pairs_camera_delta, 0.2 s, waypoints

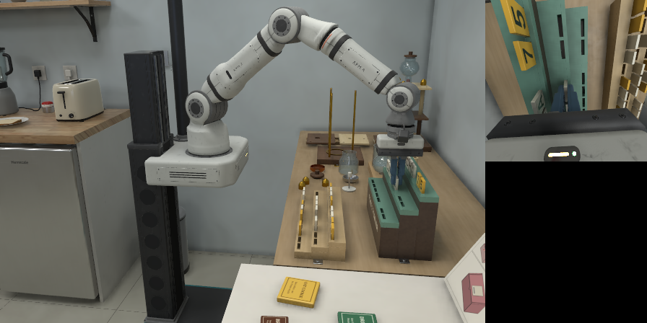R 415 50 1162, 3 95 31, -98 -2 18, 5. Base. Camera 577, -3 -95 -31

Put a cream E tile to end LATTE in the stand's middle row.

position x=+0 y=+0 z=+0 rotation rx=+0.1 ry=+0.0 rz=+0.0 grip=+13 | base forward=+0 left=+0 turn_left=+0.0
